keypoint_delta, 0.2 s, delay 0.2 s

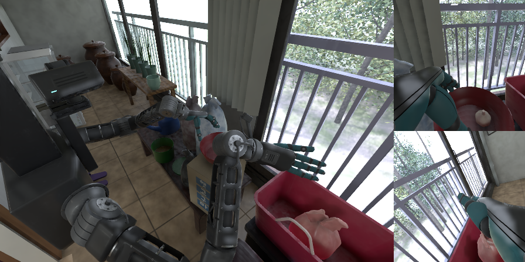R 272 403 405, 60 50 62, 72 0 -70, 28, tips 55 104 75, 27 143 97, 4 150 106, -18 145 97. L 37 517 661, 45 83 -33, -75 15 -64, 96, tips 15 10 124, 21 -104 125, 4 -105 125, -13 -105 122. Base. Camera 1002, -2 61 79, 100 4 0

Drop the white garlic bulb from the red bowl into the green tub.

R500500500499500501499501501t500500500i500500500m500503496r500500500 L532519500496493492500498488i500500500m500500500r500500500
